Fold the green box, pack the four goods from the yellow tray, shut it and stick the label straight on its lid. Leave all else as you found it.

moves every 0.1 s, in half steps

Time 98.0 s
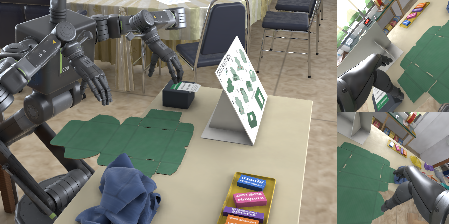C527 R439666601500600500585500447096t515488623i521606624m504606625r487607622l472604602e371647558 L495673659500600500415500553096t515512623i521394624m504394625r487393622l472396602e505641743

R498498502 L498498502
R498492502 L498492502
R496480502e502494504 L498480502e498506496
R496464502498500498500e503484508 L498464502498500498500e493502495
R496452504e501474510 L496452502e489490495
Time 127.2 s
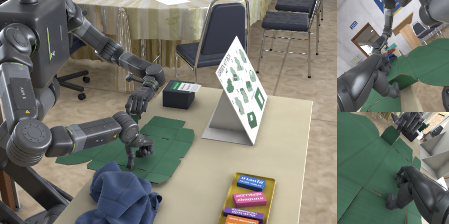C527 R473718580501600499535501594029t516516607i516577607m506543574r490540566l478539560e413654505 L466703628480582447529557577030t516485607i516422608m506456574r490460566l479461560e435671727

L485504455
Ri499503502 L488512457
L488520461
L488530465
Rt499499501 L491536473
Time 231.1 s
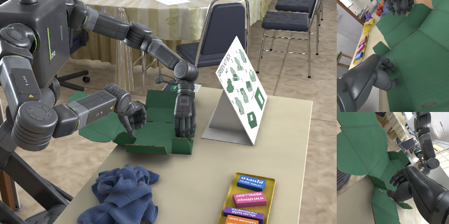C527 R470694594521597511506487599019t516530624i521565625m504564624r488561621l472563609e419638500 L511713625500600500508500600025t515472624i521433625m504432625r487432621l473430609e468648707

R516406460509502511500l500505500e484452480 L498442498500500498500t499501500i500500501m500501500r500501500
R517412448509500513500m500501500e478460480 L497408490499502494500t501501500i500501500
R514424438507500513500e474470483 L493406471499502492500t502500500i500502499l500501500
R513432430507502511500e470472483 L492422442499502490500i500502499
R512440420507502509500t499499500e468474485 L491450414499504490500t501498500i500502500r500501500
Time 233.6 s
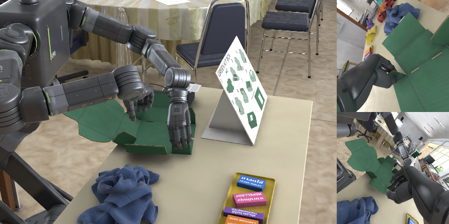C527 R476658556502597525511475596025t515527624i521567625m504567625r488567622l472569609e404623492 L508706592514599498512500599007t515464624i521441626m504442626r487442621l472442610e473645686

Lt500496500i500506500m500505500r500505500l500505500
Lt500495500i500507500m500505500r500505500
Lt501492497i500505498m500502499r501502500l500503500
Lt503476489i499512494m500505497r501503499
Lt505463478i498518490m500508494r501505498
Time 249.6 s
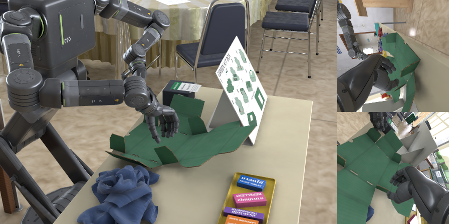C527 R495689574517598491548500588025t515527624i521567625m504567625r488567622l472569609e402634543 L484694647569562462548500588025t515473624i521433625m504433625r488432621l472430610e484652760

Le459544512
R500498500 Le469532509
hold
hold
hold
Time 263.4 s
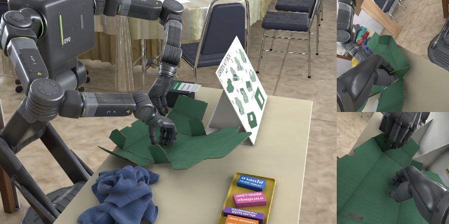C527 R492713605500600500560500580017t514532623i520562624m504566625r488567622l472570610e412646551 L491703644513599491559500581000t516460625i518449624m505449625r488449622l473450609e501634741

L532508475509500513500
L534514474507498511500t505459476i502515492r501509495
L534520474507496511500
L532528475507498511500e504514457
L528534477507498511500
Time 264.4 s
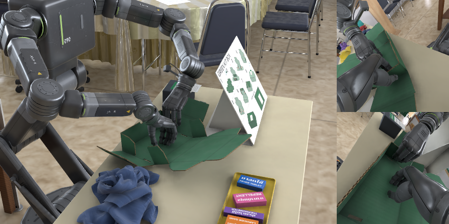C527 R492713605500600500560500580021t513529624i521564625m504567625r488567622l472570610e412646551 L502710636497600502558500581000t516460624i517448623m505449625r486451622l473450609e503639724

hold
L496512500t502460477i503516493m501513492r503508496
hold
R494500499
R494478499e499484492 Lt501460477m504511494r501507496
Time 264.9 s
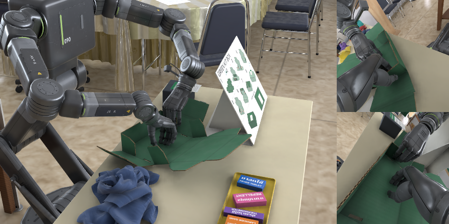C527 R491713605499600499560501580023t514529624i520565625m504567625r488567622l472570610e412645551 L502710636496600502559500581000t516460624i517448624m501449625r488451621l473450609e503639724

R498444496500500498500e498466484
R501408492497500494500t501498500 Li503518492m502512493
R500400480493500493500 Lt500461477i502517492m498515491r501505497
R498410458493500491500
R493436434493502491500 Lt499461477i500516493
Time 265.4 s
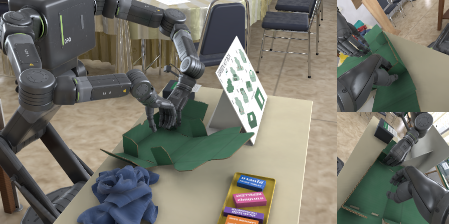C527 R491692598506600495560500580025t515526624i521566625m504567625r488567622l472570610e409635546 L502710636496600502558501581000t517459624i521447625m506449625r488452620l473450609e503639724

R489466413493502491500
R486488401493500493500 Li497514493r500504498
R485496395493500493500e450490481 Li493511495m500514492
R488498419495500492500e460490486 Li494512494r501505497
R494498460 Lt500462478i498518492r502506497
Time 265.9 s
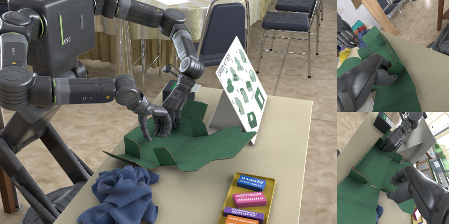C527 R488689575513599490561500579026t515526624i521566625m504567625r488567622l472570610e396631540 L501710636496600502559500581000t515458624i521445625m502449625r488452620l473450609e503639724

Li498519491m503513493
Lm503512493r501505498
Li496517492r500504498
Li494515494
R498498504
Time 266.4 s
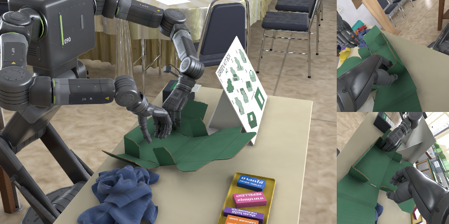C527 R488689574513599490561500579026t515526624i521566625m504567625r488567622l472570610e396631540 L501710636496600502558501581000t516458624i524445626m503449625r487451621l473450609e503639724

R498498504 Li495517492m502514492r501506497
Li496519491
hold
Li500520490m500516491
Li503521490
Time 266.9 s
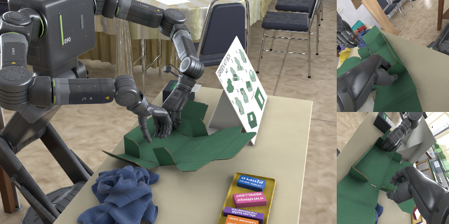C527 R488689575513599490561500579026t515526624i521566625m504567625r488567622l472570610e396631540 L501710636497600502559500581000t516458624i519446625m504449625r487452620l473450609e503640724

R502500500500498500500t500502500i500499500m500498500r500498500l500498500
R516514494500490500500t500505499i500497499m500499500 Lt499463479i499519491m501515492
R527528489500484500500t500502500i501497500m500498500r500497500l500498500
R523538492500486500500t500504499i500497500l500498500
R510540497t501512497i500494499m500497499r500497500l500497500 Lt497462478i496516492m500515491r501504498
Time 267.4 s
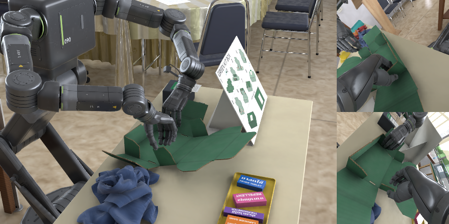C527 R493696573513599492553500585018t515531624i521563625m504565625r488564622l472567610e401635542 L502710635496600502558501581000t517459624i524446625m505449625r487453620l473450609e503640724

R502542500t499500500i500499500m500499500 L497508506
R500540502t500508498i500495498m500497499
R500524500t499495502i500502501m500499501 Li499519491
Rt500502500i500498500m500499500
Rt501511496i500494498m500497499
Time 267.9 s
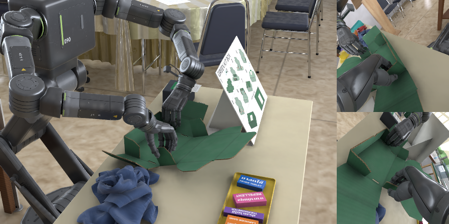C527 R493703572513599491553500585012t515534623i521560625m504563625r488562622l472565610e402639544 L501710636496600502559501581000t516458624i521445625m505449625r487452620l473450609e503640724

Rt500499501i500499500m500498500r500497500l500496500
Rt500498502i500499501m500496501r500494500l500494500
Rt499491503i500505502l500494500
Rt500495501m500495500r500494500l500494500 Lt497463479m501516490
Ri500503500m500495500r500494500l500494500
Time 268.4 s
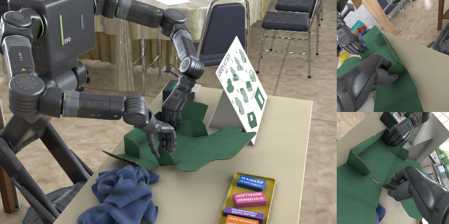C527 R493703572514599491553500585012t515532625i521561626m504557625r488555622l472557610e402639544 L501710636496600502559501581000t516458624i522446625m504449625r487452620l473450609e503640724

Rm500495500
Rm500495500r500497499
Rt501516495i500492498m500497498r500500499l500500499 Lm503514491
Rt500504500i500498500m500498500r500499500l500499500
Rt500499500i500496500m500500501r499500500
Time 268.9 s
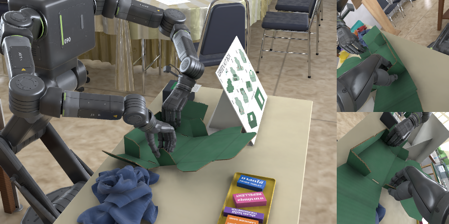C527 R493702572514599491553500585005t515536624i521558625m504553626r488553622l472553609e402639544 L501710636496600502559501581000t516458624i522446625m502449625r487452620l473450609e503640724

Rt500497501i500498501m500499500r500499500
Ri500496500m500500499
Ri500495500
Rt500505499m500498499r500499500
Rt502521493i499491496m500494498r500497499
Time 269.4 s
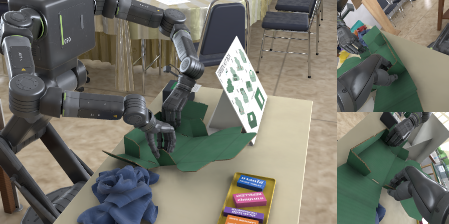C527 R493703572514599491553500585002t515535624i521552625m504552625r487552622l472553610e402639544 L501710636496600502559501581000t516458624i522446625m502449625r487452620l473450609e503640724

Rt504534484i499485492m501490495r501495498l500497500 Lt496463479
Rt506538479i499482490m501487493r501493497
Ri498483491
Rt505536480m499487493l501498499
R498500502495502494500i499482491r501493496
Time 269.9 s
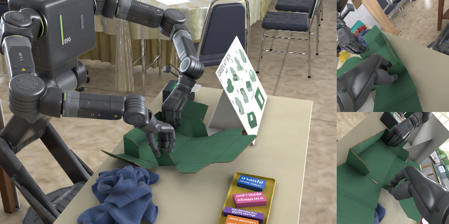C527 R493703573514599491553500585000t515539623i520550624m509551625r487551622l473549609e402639544 L501710636496600502559501581000t516458624i522446625m502449625r487452620l473450609e503640724

R496502502493502491500m497486493 Lt496463479m504515491
R494502505493500489500i499483491
R494502505495500490500
R494502505493500491500
R495502507493502489500m503488493r502494497
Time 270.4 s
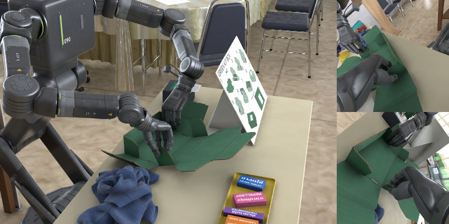C527 R493703574523596485553500585000t515539623i521550624m502551625r487551621l473549609e398639543 L501710636496600502559501581000t516458624i522446625m502449625r487452620l473450609e503640724

R495502507493502487500 Lt495463479m503516490
R493504509490500485500e483494494
R491504509488500483500
R489506509486502479500
R489508507486502477500
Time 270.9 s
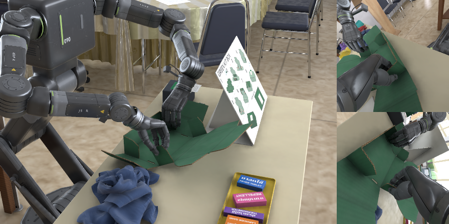C527 R491703575538589475554501584000t515539623i521550624m502551625r488551621l473549609e393638541 L501710636497600502559501581000t516458624i522446625m504449625r487452620l473450609e503639724

R487508507486500477500m504487492r501495498
R487508507485500475500
R487510507485500475500
R487512509483500474500
R489512507483500476500
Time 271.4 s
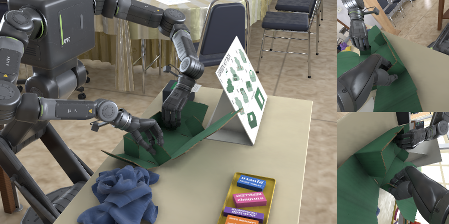C527 R489703577556575464553501585000t515539623i521550624m501550625r488551621l473549609e384643541 L501710636497600502558501581000t516458624i522446625m504449625r487452620l473450609e503640724

R492510503490500483500m504486491
R498506500
hold
hold
hold
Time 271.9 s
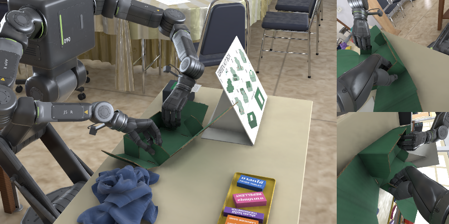C527 R488704578560571463553500585000t515539623i521550624m503551625r488551621l473549609e381647543 L501710636497600502558501581000t516458624i522446625m504449625r487452620l473450609e503640724

R492510501507492493500t504533483i498485493m502487492 Lm502517489
R480514502515482488500t503526488i499490495m502489493r500496498
R476518502516480484500t502520492i498492497m502490495r500497498
R478522504515482484500t502516494i498494497m500492495r500497499
R477526508511484485500t502514495i499495497m497493496r500498499
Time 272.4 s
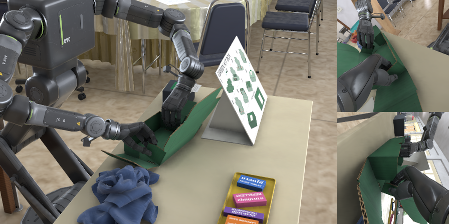C527 R484706579573566480539485591000t513538623i520551624m505551625r488552622l473549609e379640540 L501710636497600502558500581000t515458624i522446625m503449625r487452620l473450609e503640724

R479528506507486485500t503512496i500496498
R481532510501490488500t504510497
R485530508497496492500t505510497i500497499
R486526505498500498500t506510497
Rt506510497i500498499l504500500
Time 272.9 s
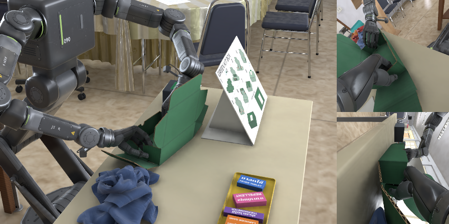C527 R481709581580558484532482593000t513537624i521551624m503551625r487552622l470549609e377642540 L501710636497600502558500581000t515458624i522446625m503449625r487452620l473450609e503639724

Rt503511497i499497499m501497499r500499500l502500500
R494518501t503510497
hold
hold
R492512505505500506500t504511496m500495498r501497499
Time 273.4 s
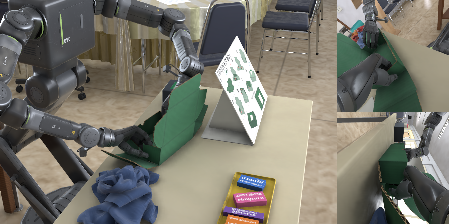C527 R481709581579560485532481593000t513537624i520552625m504552626r487553622l469549609e377641540 L501710636497600502558500581000t515458624i522446625m503449625r487452620l473450609e503640724

R491508507509498511500t504512496i500496498
R493514507i500495498 Li498520490r501504499
R494520505502500504500t503512496l504499500
Rl505499500
Rr500498499l506499500
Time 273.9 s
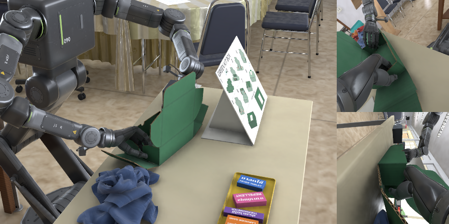C527 R481710582577563488532479592000t513538624i521552625m503551626r488553622l468550610e379639540 L501710636497600502559500581000t515458624i520446625m503449625r487452621l473450609e503639724

Lt495464479i499521490m503518488r502505498
Rl508498499
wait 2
L498502504t496480492i500511496m502509495r500502499
L496498504t500499500i500501500m500501500r499500500
L496498504t500501500i500499500m499499500r500499500l500499500
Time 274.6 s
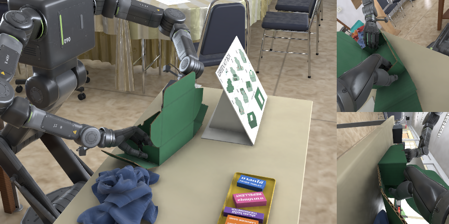C527 R481710583577563488532479592000t513538624i521552625m503551626r487553622l468550609e379639540 L501710636497600502558500581000t516461625i521445626m504449625r488452621l473450609e503639724

Rt502512496m501495497l509498499 L498494504t499501499i499499499m499498499r500498500l500498500
L500462502t499501499i500498499m500498499r501497500l500497500
L502426502496500500500t500501500i500498500m500497500r500496500l500496500
L511410513488498499500t500508500i500491500m500491501r500489500l500491500e506462540
L523420528482498502500t500511500i500489501m500488501r499485501l500487500e498470559
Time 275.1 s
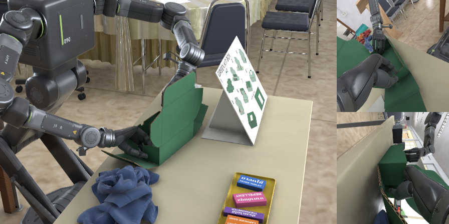C527 R481710582577563488532479592000t513537624i521552625m504551626r487553622l468550609e379639540 L502695638497600497558504581011t515466625i521438625m503441625r488443621l473442609e504634729

L541444546478498502500t500509500i500492500r500488500l500491500e489490567
L556470561476500504500t500504500i500498500m501495500r500494500l500492500e481506568
L563490570476500504500i500502500r500498500
Rt501512496l510499499 L566496572478498502500
L566502572478498502500
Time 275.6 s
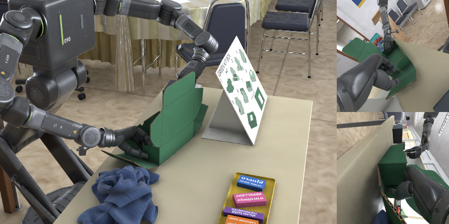C527 R481710583577563488532479592000t513537624i521552625m504551626r488553622l469550609e379639540 L517689654495597476557523579023t515472625i521434626m504434625r488434622l473432609e499635746

R494518499 L566508572478500502500
L557530567478500502500e482520524
L546544558478498502500
L526536534486498501500
L509514511
